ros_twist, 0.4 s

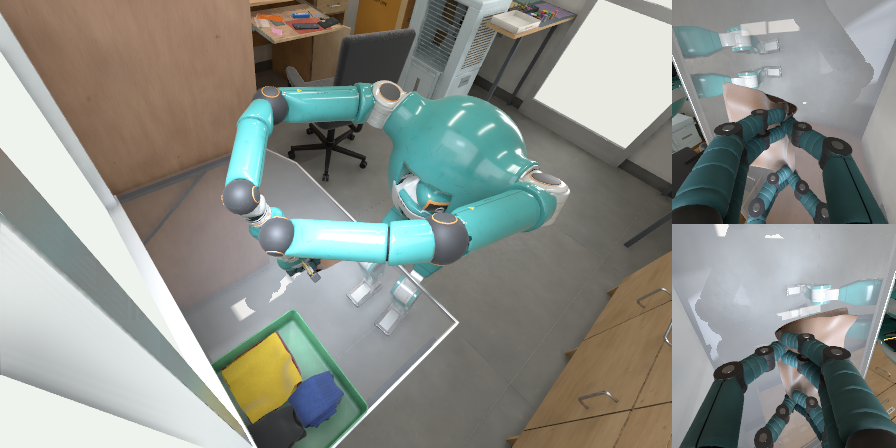R 506 -161 865, -39 9 -91, -91 12 40, 0, tips 0 -7 146, 12 4 146, -12 4 146. L 509 -67 867, -40 -4 -92, 91 -13 -39, 0, tips 0 6 146, 12 -6 146, -12 -5 146. Base. Camera 814 227 1574, -50 -38 -78, -71 69 12

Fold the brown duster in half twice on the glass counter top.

right_twist: {linear: {x: 0.004, y: -0.001, z: 0.003}, angular: {x: 0.00, y: 0.00, z: 0.00}}
right_gripper: {position: 0.031}
right_thumb: {thumb_x: 0.000, thumb_y: -0.081, thumb_z: 0.022}
right_index: {index_x: 0.000, index_y: 0.069, index_z: 0.016}
right_middle: {middle_x: 0.000, middle_y: 0.072, middle_z: 0.016}
left_twist: {linear: {x: 0.004, y: 0.001, z: 0.004}, angular: {x: 0.00, y: 0.00, z: 0.00}}
left_gripper: {position: 0.031}
left_thumb: {thumb_x: 0.000, thumb_y: 0.085, thumb_z: 0.021}
left_index: {index_x: 0.000, index_y: -0.065, index_z: 0.012}
left_middle: {middle_x: 0.000, middle_y: -0.073, middle_z: 0.012}
cmd_vel: {linear: {x: 0.000, y: 0.000}, angular: {z: 0.000}}
